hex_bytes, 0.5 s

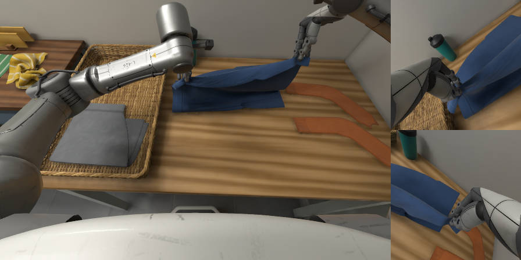R 345 344 505, 0 96 -27, 0 27 96, 0, tips 17 40 135, 26 54 136, 10 56 136, -11 52 132. L -33 427 493, 0 99 -14, 0 -14 -99, 0, tips 17 -42 134, 26 -58 136, 6 -58 136, -11 -51 131. Base. Head 0 58. Camera 1346, 0 85 52, 100 0 0

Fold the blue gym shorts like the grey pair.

7FE9B897A85080B7FEFFF8008008008008008008008008008008008007FF7518A57CA7F77FEFFF800800800800800800800800800800800800800800800800800
